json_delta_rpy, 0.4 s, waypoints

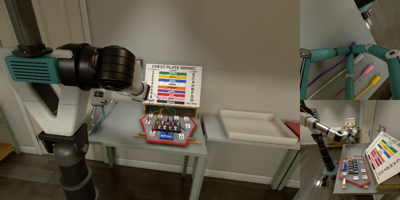R 399 106 887, -50 1 -87, -42 87 25, 3, tips 0 -7 199, 8 5 200, -6 3 199. Base. Camera -415 -365 1549, 88 12 -46, 14 -99 2

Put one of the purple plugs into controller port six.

{"arm": {"position": {"x": 6.5, "y": -39.8, "z": 41.2}, "rotation": {"roll": 2.4, "pitch": -2.1, "yaw": 4.6}, "grip": 0.00, "thumb": {"thumb_x": 0.0, "thumb_y": 2.0, "thumb_z": 1.0}, "index": {"index_x": -7.0, "index_y": -4.0, "index_z": -2.0}, "middle": {"middle_x": 4.6, "middle_y": 0.9, "middle_z": -0.2}}, "base": {"forward": 0.0, "left": 0.1, "turn_left": 0.0}}
